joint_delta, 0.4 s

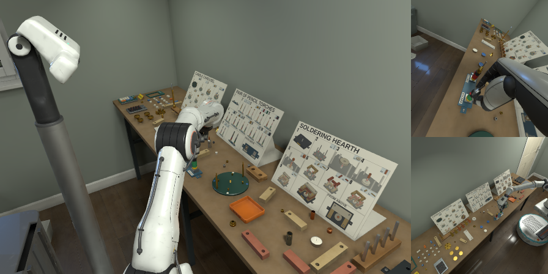R joints -58 43 65 19 56 -63, 358 704 115, -13 0 -99, -3 100 0, 9, tips 21 45 176, 22 86 178, 10 64 89, -15 61 80, -31 59 72. Torso joints 457. Base. Camera 91 -438 827, 24 85 -48, 95 -31 -7

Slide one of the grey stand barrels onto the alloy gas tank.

R500500501500499500491t499505499i501495499m500500500r500501500l501500501 B500500500
